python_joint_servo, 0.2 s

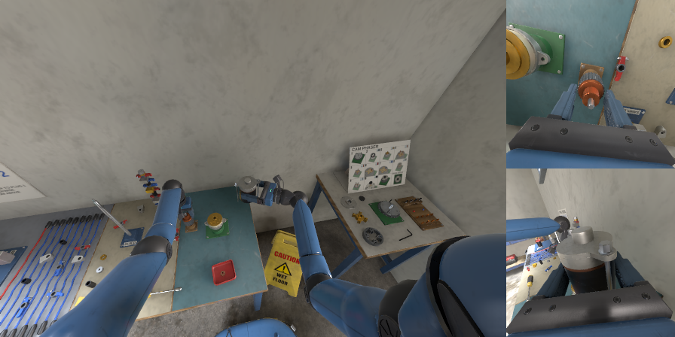R joints 8 12 86 82 -69 99, 616 -85 308, 49 87 -9, 87 -50 0, 75. L joints 2 41 40 0 -82 -1, 655 231 116, 0 0 -100, -1 100 0, 50. Torso joints 790. Base. Camera 113 -15 939, 70 -13 -70, -19 -98 0
right.servo_j([0.145, 0.202, 1.493, 1.430, -1.213, 1.735])
right.gripper.move(0.075)
left.servo_j([0.027, 0.715, 0.707, 0.003, -1.425, -0.019])
left.gripper.move(0.050)
torso.move(0.790)
base.move(0.000, 0.000, 0.000)

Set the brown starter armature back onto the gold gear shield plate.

right.servo_j([0.145, 0.198, 1.502, 1.436, -1.212, 1.735])
right.gripper.move(0.065)
left.servo_j([0.028, 0.711, 0.718, 0.003, -1.433, -0.020])
left.gripper.move(0.010)
